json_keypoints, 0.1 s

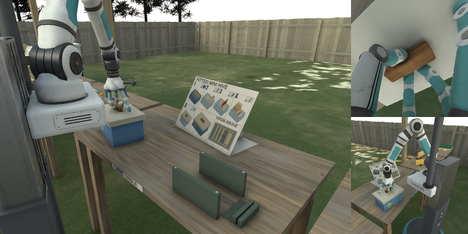R 294 337 158, 1 -2 -100, -100 -8 -1, 20, tips 0 -19 147, 89 -29 145, 11 14 146, -11 14 146, -89 -29 145. Base. Camera 57 -781 529, 42 83 -37, 89 -46 -1
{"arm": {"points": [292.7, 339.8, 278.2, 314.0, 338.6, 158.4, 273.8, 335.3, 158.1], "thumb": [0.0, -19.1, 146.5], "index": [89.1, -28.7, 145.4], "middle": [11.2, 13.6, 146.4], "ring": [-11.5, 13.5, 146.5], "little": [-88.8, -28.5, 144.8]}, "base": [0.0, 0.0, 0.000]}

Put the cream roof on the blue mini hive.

{"arm": {"points": [292.8, 339.8, 276.4, 313.8, 338.7, 156.6, 274.4, 335.4, 156.2], "thumb": [0.0, -20.3, 146.6], "index": [88.8, -28.5, 145.5], "middle": [12.3, 13.6, 146.5], "ring": [-12.2, 13.5, 146.3], "little": [-88.9, -28.4, 144.7]}}
